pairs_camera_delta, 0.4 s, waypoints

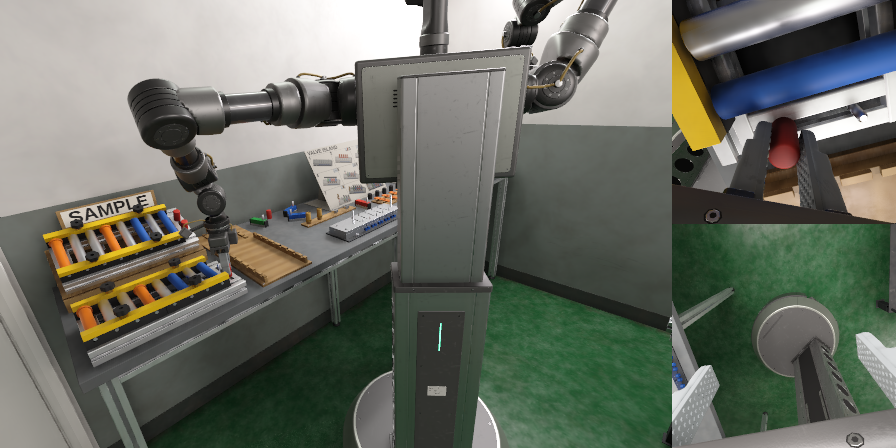R 540 -353 1039, 7 92 38, 72 21 -66, 110. L -315 128 967, 6 92 38, -23 -35 91, 21. Base. Camera 525, -7 -92 -38

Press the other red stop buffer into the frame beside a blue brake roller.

R: position x=+0 y=+0 z=+0 | L: position x=+0 y=-7 z=-2 rotation rx=+0.2 ry=+0.4 rz=-0.4 grip=+9 | base forward=+0 left=+0 turn_left=+0.0
